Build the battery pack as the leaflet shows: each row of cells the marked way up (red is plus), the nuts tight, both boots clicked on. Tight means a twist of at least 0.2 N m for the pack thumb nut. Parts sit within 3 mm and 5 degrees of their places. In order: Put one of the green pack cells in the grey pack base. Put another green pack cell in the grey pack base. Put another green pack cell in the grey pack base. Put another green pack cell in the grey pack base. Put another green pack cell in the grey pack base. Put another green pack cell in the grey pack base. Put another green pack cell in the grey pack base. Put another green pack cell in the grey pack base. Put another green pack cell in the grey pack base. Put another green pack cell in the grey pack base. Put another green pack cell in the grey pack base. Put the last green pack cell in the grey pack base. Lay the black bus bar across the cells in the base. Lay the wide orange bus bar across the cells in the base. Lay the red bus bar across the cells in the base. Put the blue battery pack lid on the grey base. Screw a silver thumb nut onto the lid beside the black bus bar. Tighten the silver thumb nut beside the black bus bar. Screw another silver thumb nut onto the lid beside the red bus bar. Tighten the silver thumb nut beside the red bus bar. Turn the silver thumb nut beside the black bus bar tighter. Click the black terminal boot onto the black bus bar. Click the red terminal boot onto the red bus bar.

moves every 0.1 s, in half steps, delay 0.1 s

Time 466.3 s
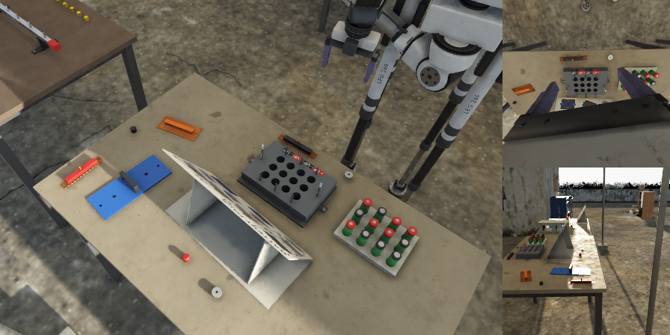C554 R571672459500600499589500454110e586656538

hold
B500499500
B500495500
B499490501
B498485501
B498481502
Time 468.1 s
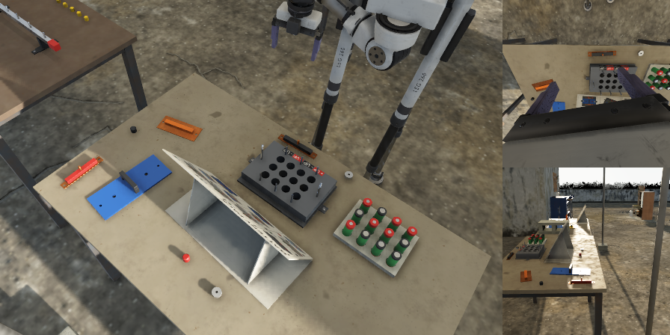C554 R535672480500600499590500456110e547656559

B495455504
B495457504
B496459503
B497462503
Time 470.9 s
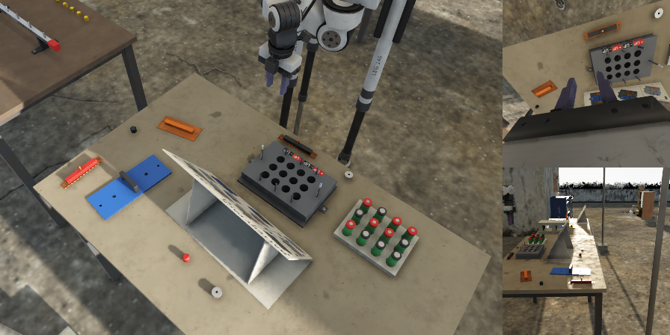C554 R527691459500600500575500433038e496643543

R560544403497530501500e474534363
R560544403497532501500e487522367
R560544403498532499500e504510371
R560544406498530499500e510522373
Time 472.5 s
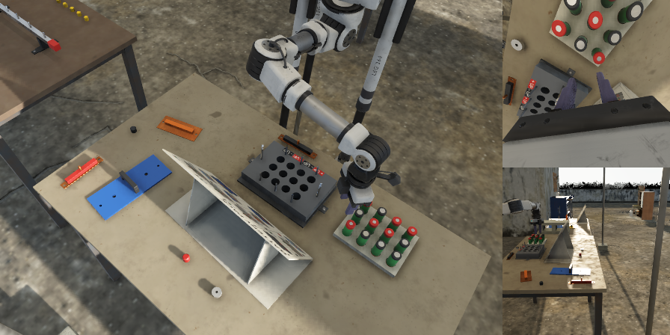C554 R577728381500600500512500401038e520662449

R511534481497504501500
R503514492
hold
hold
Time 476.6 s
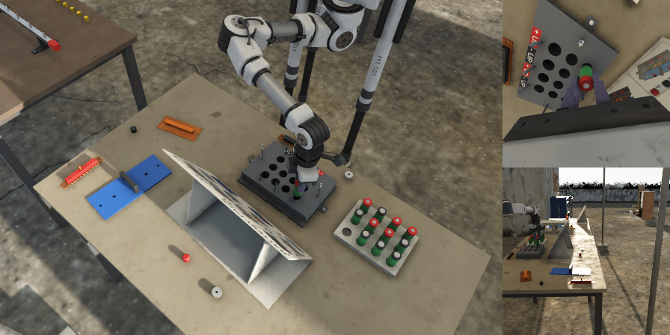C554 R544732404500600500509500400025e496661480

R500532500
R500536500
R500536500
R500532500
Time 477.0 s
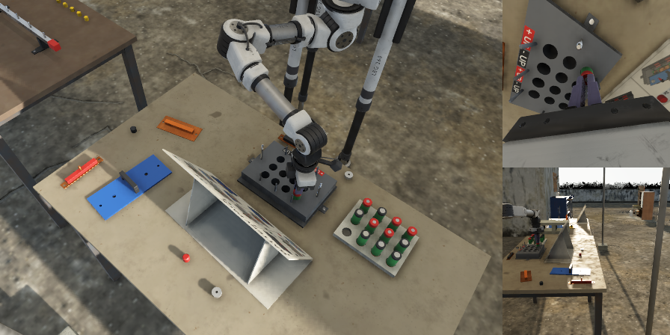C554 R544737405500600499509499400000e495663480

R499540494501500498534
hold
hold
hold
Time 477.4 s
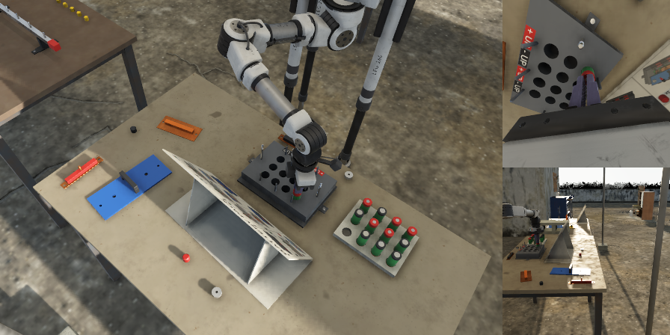C554 R544737404500600500509500400013e495663479

R498506496500500500490
hold
hold
hold
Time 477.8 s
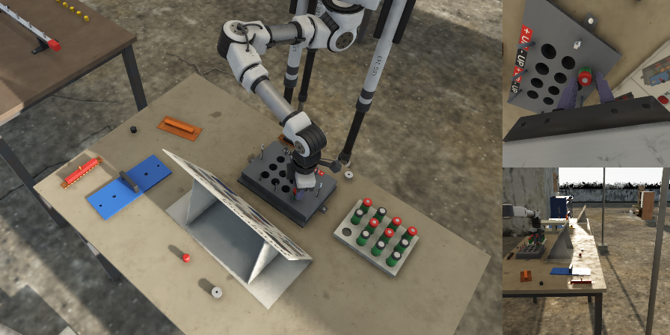C554 R544738403500600500509500400034e496663479

hold
R500498500500500500509
hold
hold
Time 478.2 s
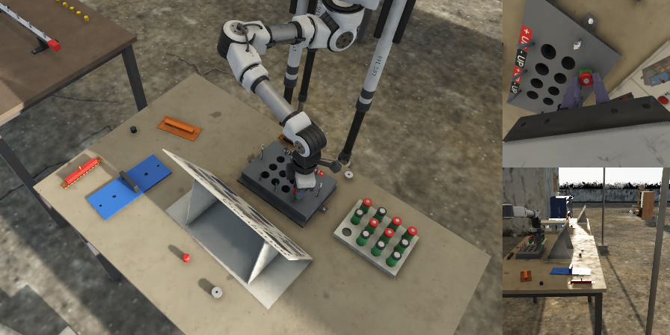C554 R544738403500600500509500400025e496664479

hold
hold
hold
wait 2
R502476501500500500504
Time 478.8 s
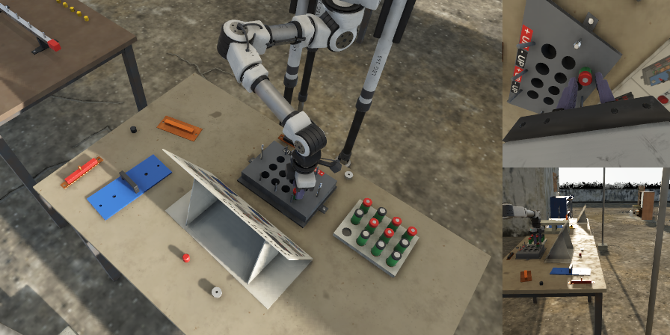C554 R544738404500600500509500400034e496663479

R507452500
R529436496
R557438491
R584454488
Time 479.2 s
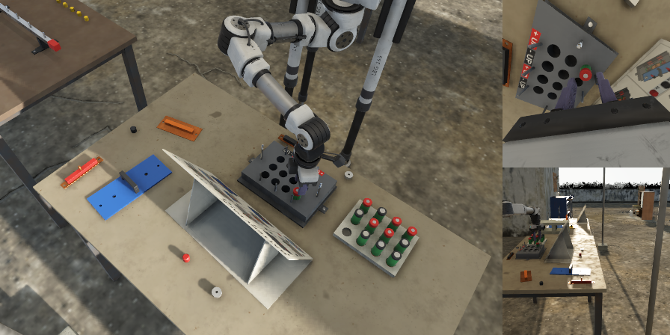C554 R546730403500600499509499400038e497660479

R601474485
R606492484
R609502483
R608510485
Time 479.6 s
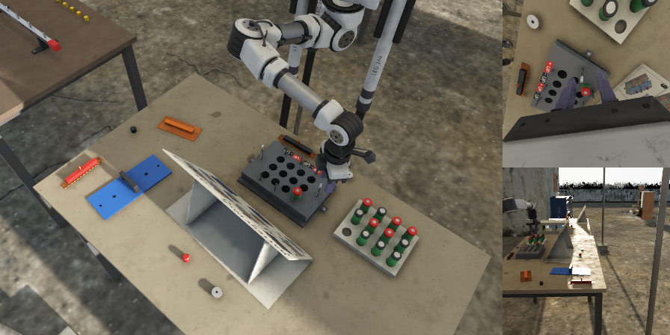C554 R567723400500600500509500400038e507656465

R608516485
R603526484
R595538486
R566546489
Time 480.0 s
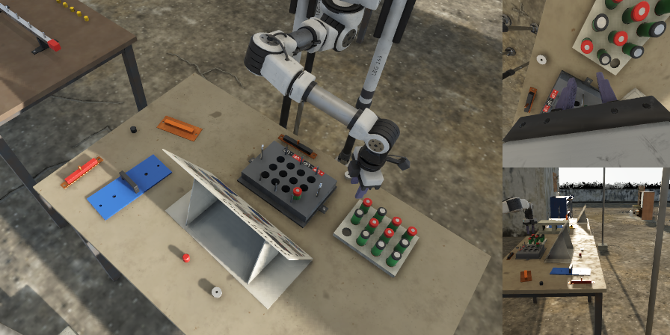C554 R586726398500600500509500400038e516657455

R535546495
R511530498
R503512499
hold
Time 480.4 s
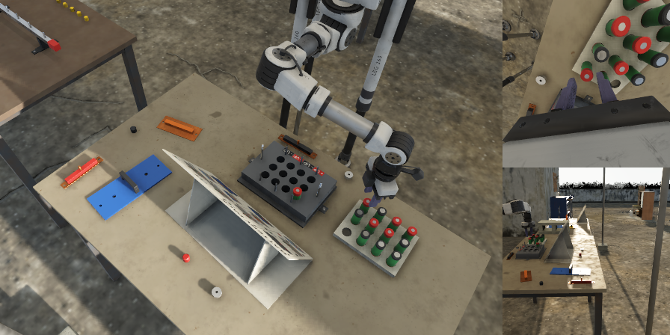C554 R596735396500600500509500400038e522661448

hold
hold
R498510499
R497520501
R497532501
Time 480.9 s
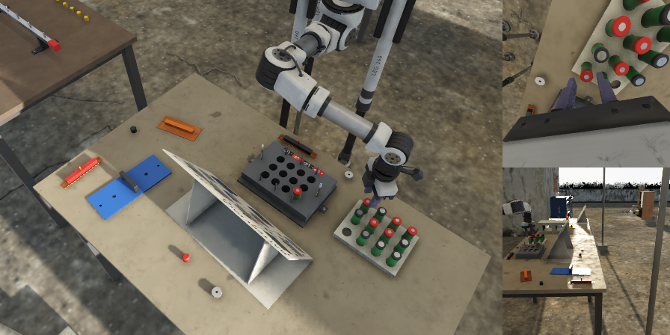C554 R596735396501600500509500400038e522661448

R498534499
R500530500
R500520500
R500510500
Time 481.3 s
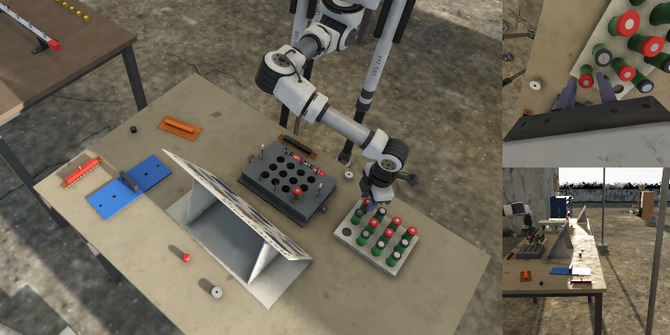C554 R595742396501600500509500400038e522665447

R500504500
hold
R500500500499502502462
hold
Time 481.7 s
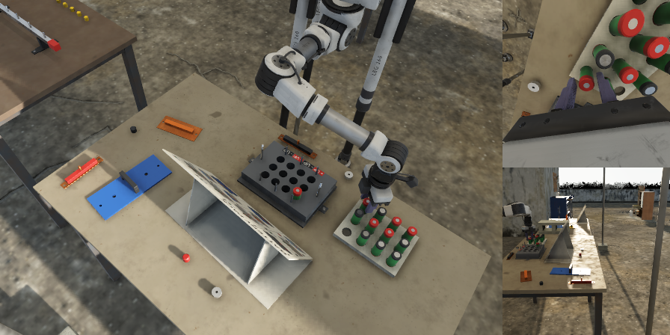C554 R595743396500600500509500400038e522665447

R500500500500500500500
hold
hold
hold
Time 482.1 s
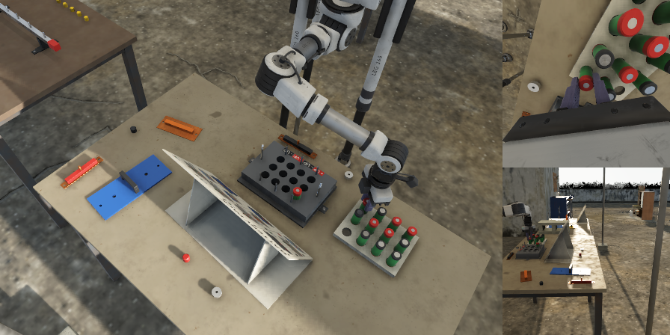C554 R595743396500600500509500400025e522665447

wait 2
R500474500
R499444502
R491412503
R481398506
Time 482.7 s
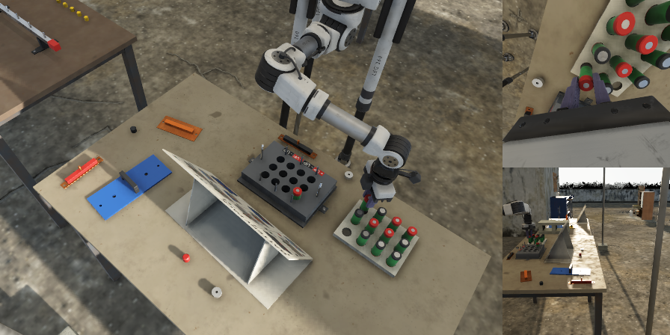C554 R595733397500600499509499400025e522660449

R459396513
R442408521
R420426527
R408444531
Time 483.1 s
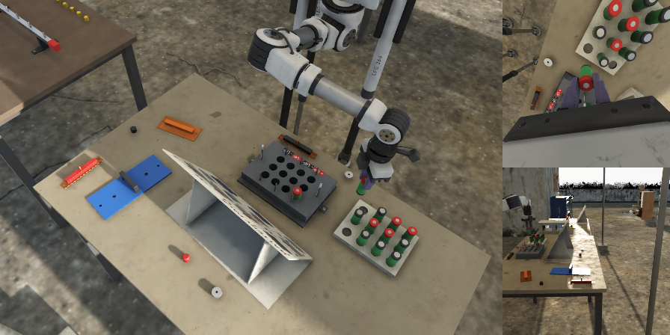C554 R584715400500600499509499400025e514651459

R397466536
R396484538
R396508538
R403534535
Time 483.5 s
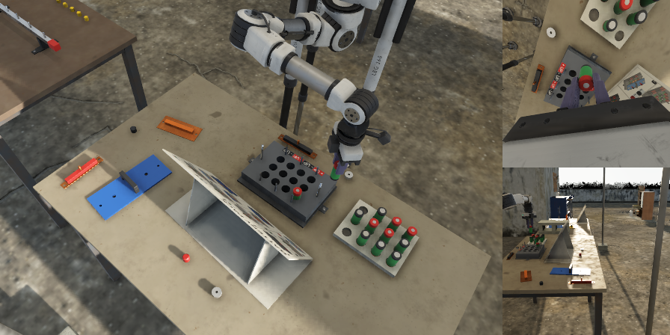C554 R563711408500600499509499400025e502650475

R423566527
R446586518
R472586509
R487568505
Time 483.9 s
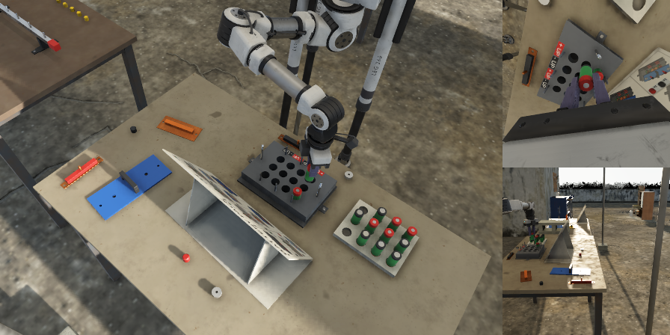C554 R551726412500600500509500400025e495658483

R496538502
R500514500
hold
hold
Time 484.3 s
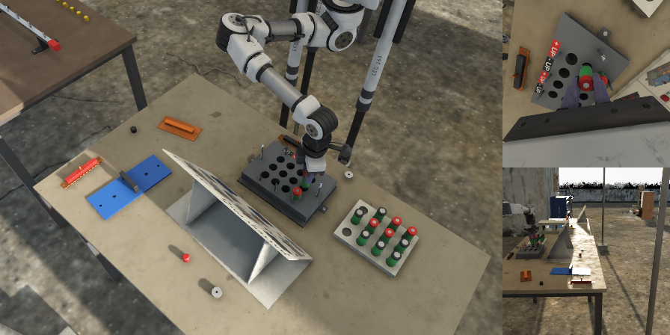C554 R550731412500600499509499400025e495660483

hold
R500502500
R500506500
R500510500
R498512499
R500512500
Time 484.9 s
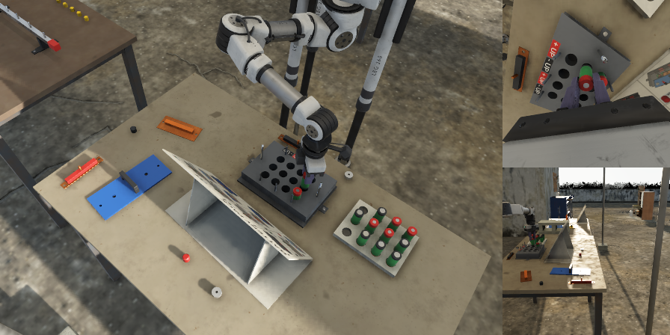C554 R550732412500600499509499400025e495661483

R500512500
R500510500
R500510500
R500510500
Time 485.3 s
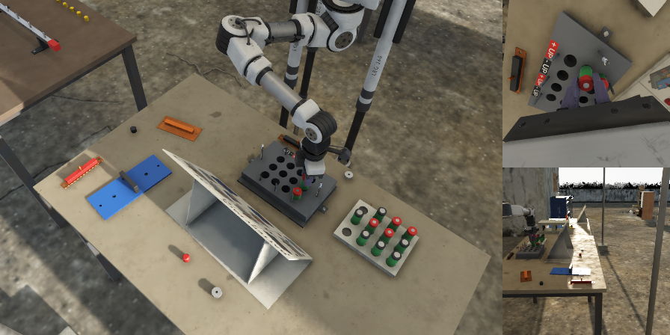C554 R550735412500600499509499400025e494662482

R500510500
R500510500
R500510500
R500512500
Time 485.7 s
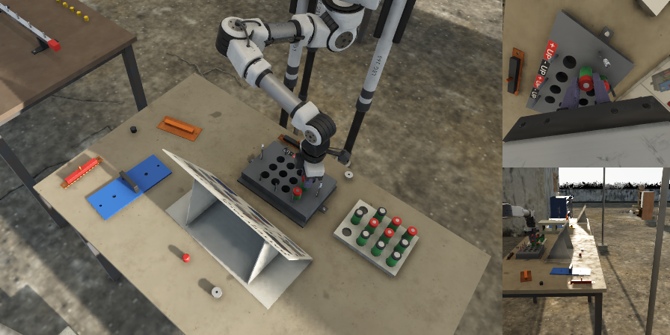C554 R550737412500600499509499400025e494663482

R500512500
R500510500
R500510500
R500510500
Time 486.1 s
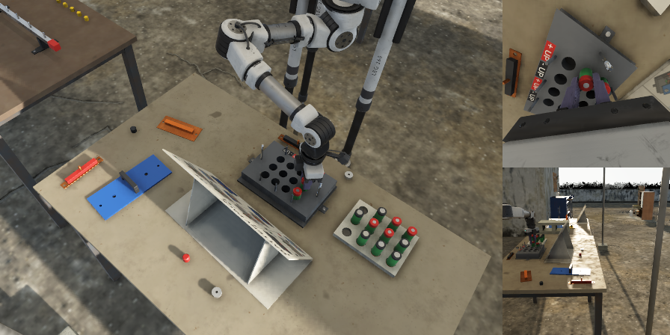C554 R550739412500600499509499400025e494664482

R500512500
R500510500
R500510500500500500515
R500504500500500500509
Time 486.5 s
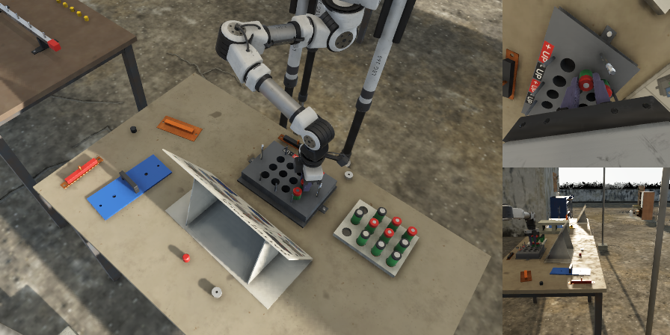C554 R550741412500600499509499400025e494665481

hold
hold
hold
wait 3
R500476500
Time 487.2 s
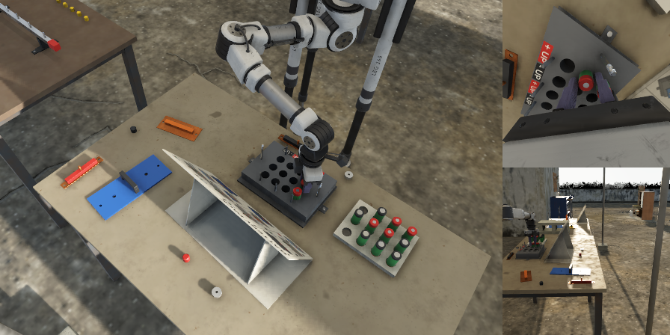C554 R550742412500600499509499400034e494666481

R503448499500500500504
R509418494
R522406486
R544414467
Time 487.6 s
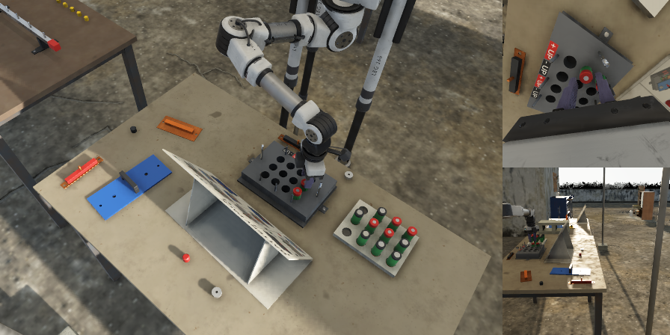C554 R551733411500600499509499400034e495661482

R566434453
R581460442
R589480438
R593498436
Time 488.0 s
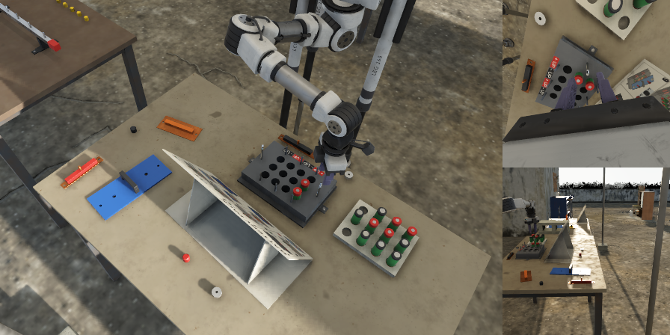C554 R563719403500600500509500400038e503654471

R594510434498500499500
R593520436
R590528436
R583546440
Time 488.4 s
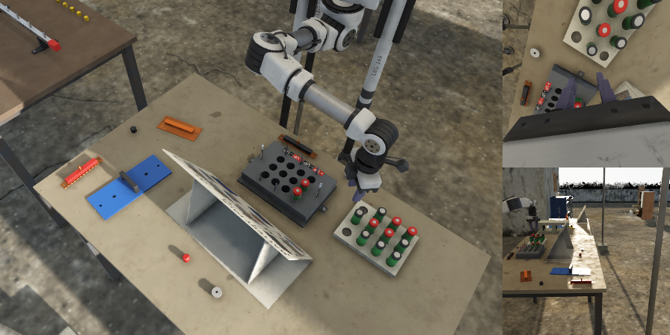C554 R582720390501600500509500400038e517656454

R572560448
R547566467
R523560484
R506538495
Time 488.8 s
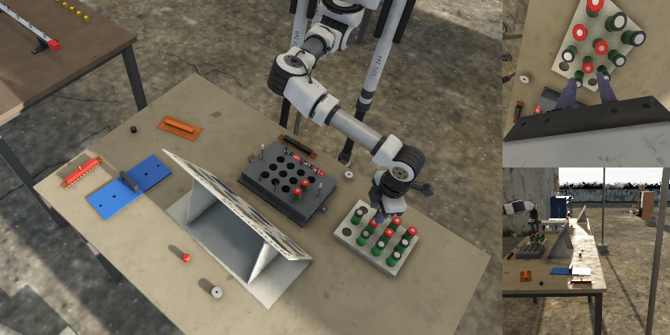C554 R596730380500600500509500400038e530663442

hold
hold
hold
R497510501
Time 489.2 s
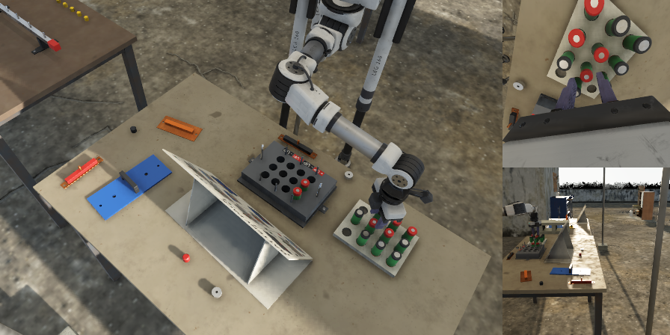C554 R597735380501600499509499400038e531665442

R497520501
R497532501
R498534499
R500530500
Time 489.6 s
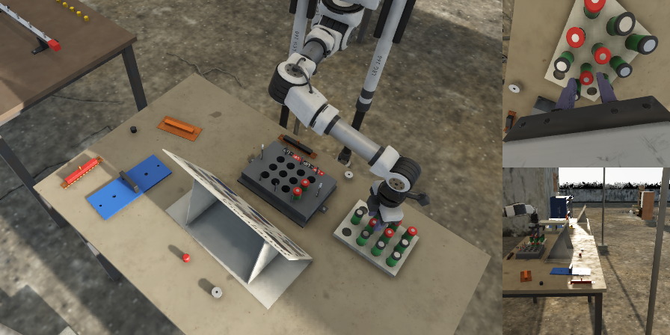C554 R597739380501600499509499400038e531667441

R500520500
R500510500
hold
hold
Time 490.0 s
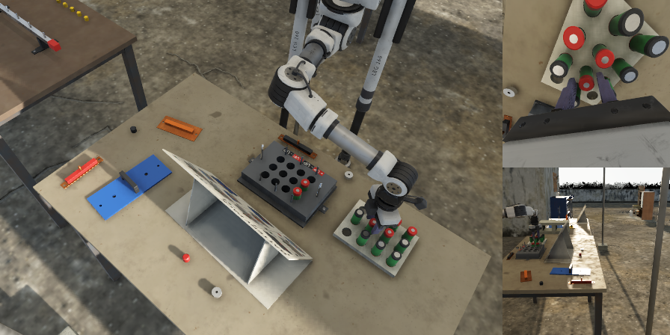C554 R597743379501600499509499400038e531669441

R500500500500500500462
hold
hold
hold
hold
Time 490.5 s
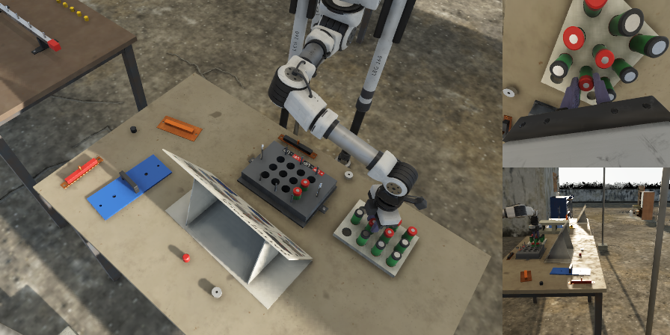C554 R597743379501600499509499400025e531670441

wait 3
R500474500
R499448502
R490418510
R480408522
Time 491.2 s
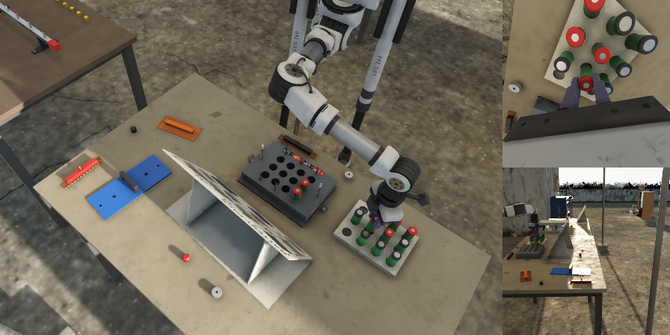C554 R596734380501600499509499400025e530665442

R458412539
R442430555
R431452569
R426470575
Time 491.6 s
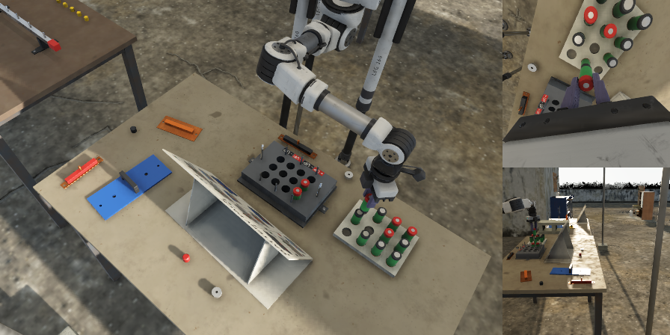C554 R586719390501600499509498400025e519656453

R424486579
R421498579
R421506579
R421514579
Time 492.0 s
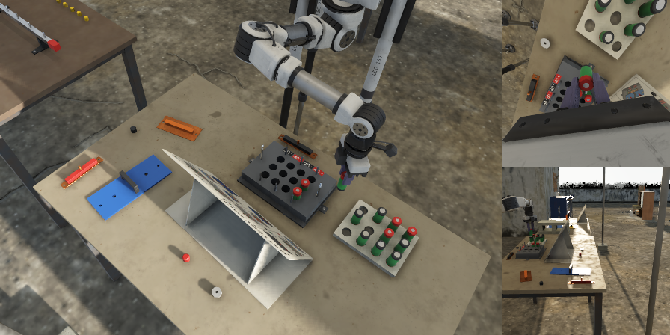C554 R570718406501600499509498400025e504653470

R429532575
R438550564
R459558542
R478554521
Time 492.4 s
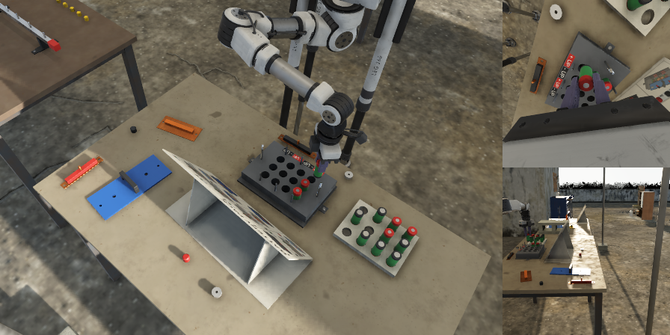C554 R557726418501600499509499400025e495657484

R493534507
hold
R500500500
hold
hold
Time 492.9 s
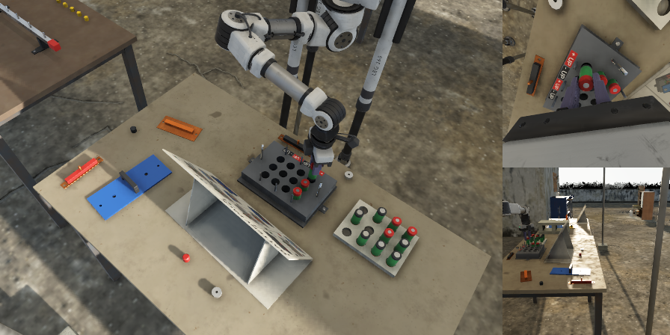C554 R556731419500600499509499400025e494659485

R500502500
R500506500
R500510500
R500512500
R500512500
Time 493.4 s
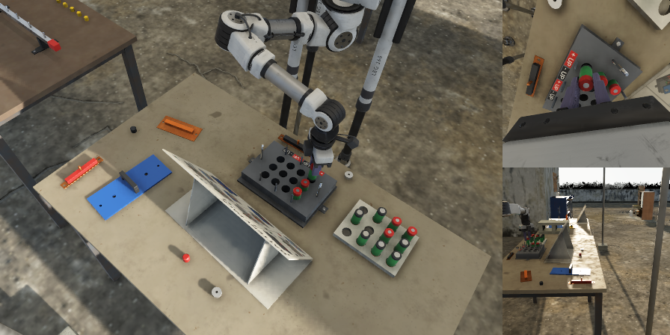C554 R556732419500600499509499400025e494660485

R500510500
R500510500
R500510500
R500512500
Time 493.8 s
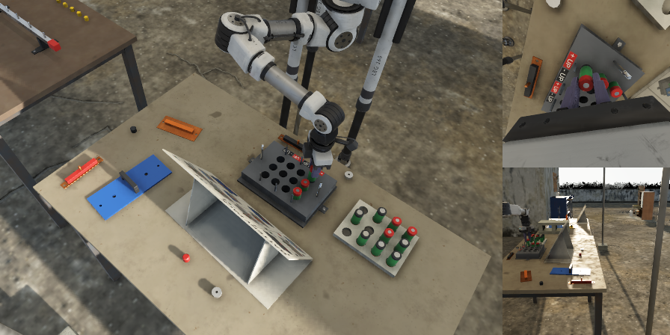C554 R556735419500600499509499400025e494661484

R500510500
R500510500
R500510500
R500512500
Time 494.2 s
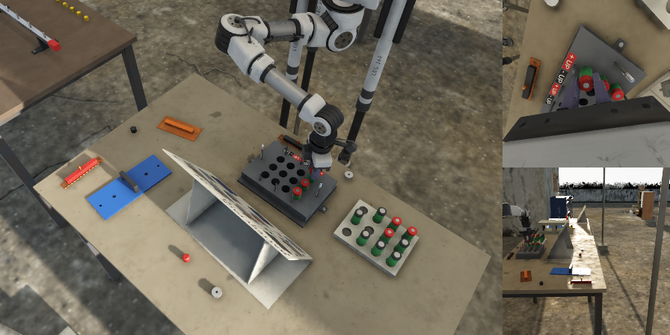C554 R556737419500600499509499400025e494662484

R500512500
R500510500
R500510500
R500510500
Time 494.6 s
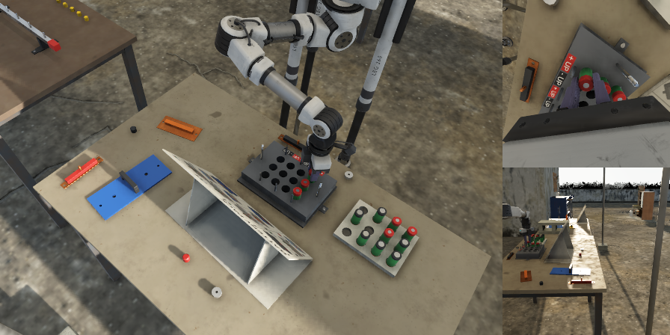C554 R556739419500600499509499400025e494663483

R500510500
R500510500
R500510500502500501514
R500506500502500501509
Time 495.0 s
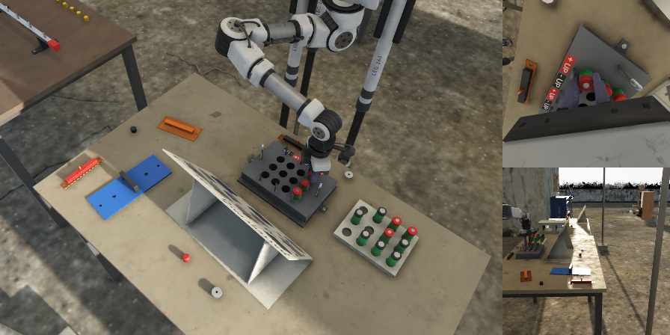C554 R556741419500600499509499400025e494664483

hold
hold
hold
hold
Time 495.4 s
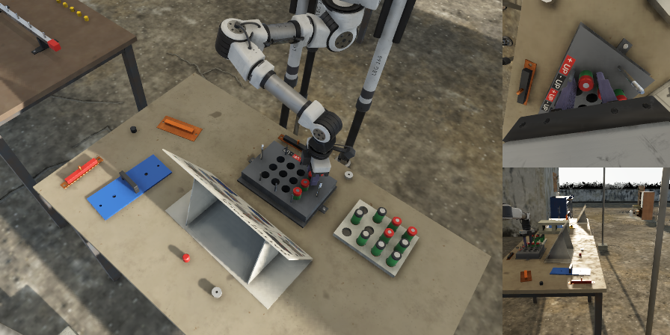C554 R556742419500600500509500400034e494664482

hold
hold
R500476500
R501452498500500500504
R508426491
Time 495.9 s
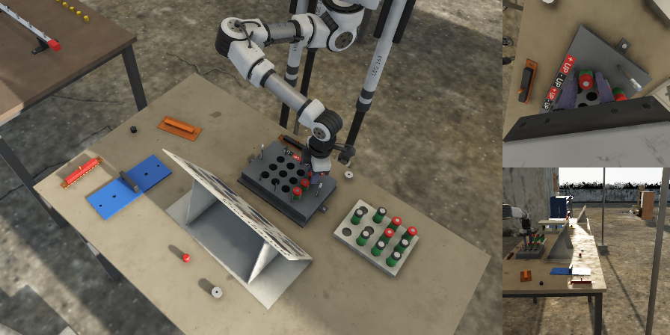C554 R556738419500600500509500400034e494662483

R519418479
R540426460
R555448441
R569474429
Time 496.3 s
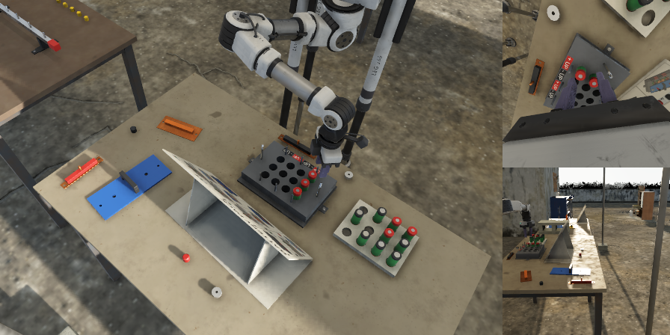C554 R563723412500600500509500400038e499656476

R572496424
R575510423
R574520425
R569534429
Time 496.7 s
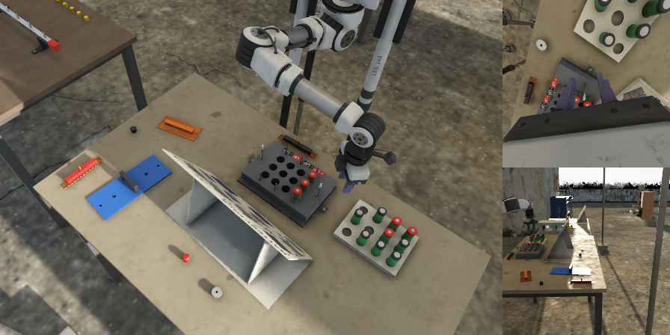C554 R578724397500600501509501400038e512657458

R562544436
R541552455
R521550476
R506534492
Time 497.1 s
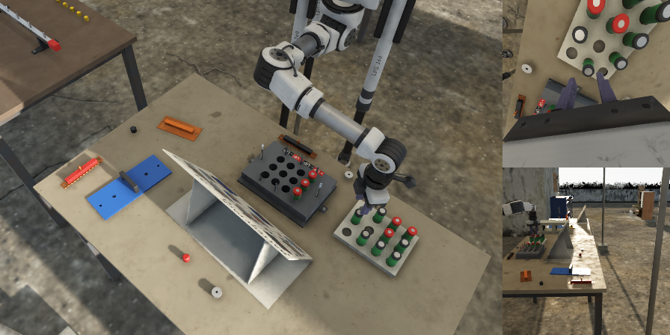C554 R587732388500600501509501400038e521662449

hold
hold
hold
hold
R498510499
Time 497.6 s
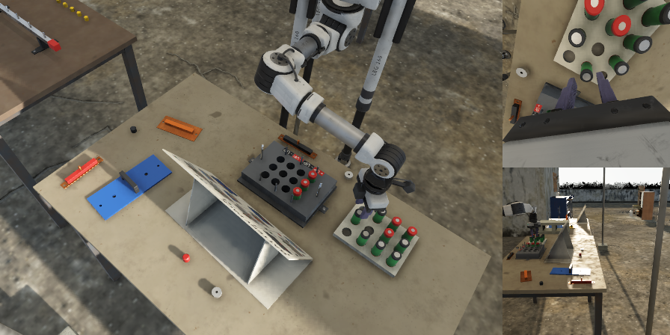C554 R588735387500600500509500400038e522664448

R497520501
R499530502
R500534500
R500530500
